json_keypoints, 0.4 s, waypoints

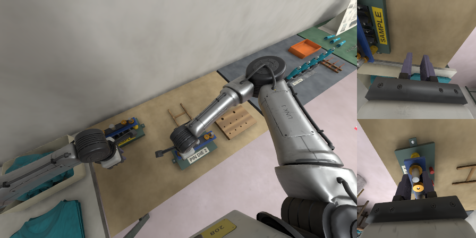R 327 -93 142, 0 0 -100, 99 11 0, 28. L 401 162 196, 0 0 -100, -99 -11 0, 21. Base. Head -24 62. Camera 218 -25 705, 42 -19 -89, -41 -91 0
{"right": {"points": [326.6, -93.2, 262.1, 302.7, -96.2, 142.1, 350.6, -90.8, 142.1]}, "left": {"points": [401.2, 162.1, 315.9, 380.4, 160.0, 195.9, 421.6, 164.7, 195.9]}, "base": [0.0, 0.0, 0.000], "head": [-0.421, 1.090]}

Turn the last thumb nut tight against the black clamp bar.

{"right": {"points": [329.9, -134.0, 262.6, 306.0, -136.8, 142.6, 353.9, -131.5, 142.6]}, "left": {"points": [400.8, 160.6, 315.8, 380.0, 158.4, 195.8, 421.2, 163.0, 195.8]}, "base": [-0.1, 0.1, 0.000]}
